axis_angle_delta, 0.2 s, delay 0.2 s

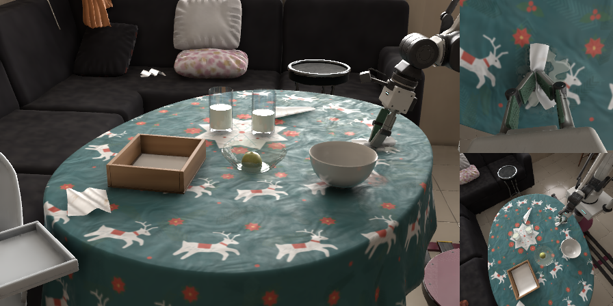R 438 85 734, 33 5 -94, 17 -98 1, 3. Camera 655 1503 1268, 10 -92 -38, -99 -11 1

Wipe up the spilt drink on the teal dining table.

position: -1.1 2.1 -0.1; rotation: 0.92 0.24 0.30 0.3; gripper: 0.0
